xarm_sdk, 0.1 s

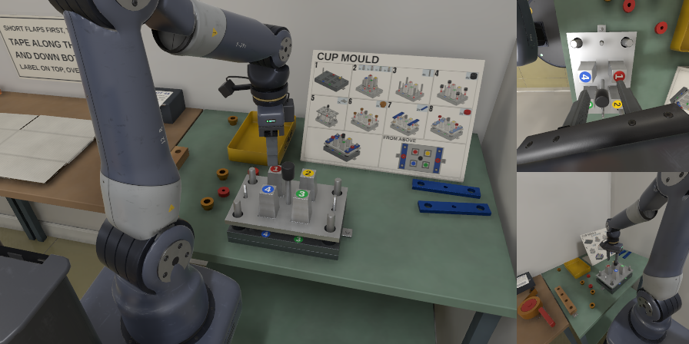R 375 -114 200, 0 0 -100, 96 27 0, 46. Base. Camera -297 -297 681, 76 24 -61, 27 -96 -5
arm.set_servo_cartesian([374.8, -113.6, 200.5, -179.9, 0.2, 105.9])
arm.set_gripper_position(359)
base.move(0.0, 0.0, 0.0)

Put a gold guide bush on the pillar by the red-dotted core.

arm.set_servo_cartesian([378.3, -70.9, 170.0, -179.9, 0.3, 107.5])
base.move(0.1, 0.0, 0.0)
